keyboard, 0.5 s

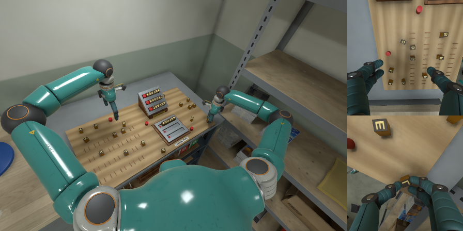R 337 767 668, 0 100 1, 33 -1 94, 14, tips 0 -16 145, 12 18 147, -12 13 146. L -221 625 552, 0 100 0, 55 0 -84, 93, tips 0 56 145, 12 -54 147, -12 -54 147. Base. Camera 1657, 10 75 66, 99 -14 0

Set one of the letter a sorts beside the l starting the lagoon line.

R> x13 thumb 0 -2 1 L> a10 f4 s2 q1 x18 thumb 0 -13 0 index 0 13 0 middle 0 13 0
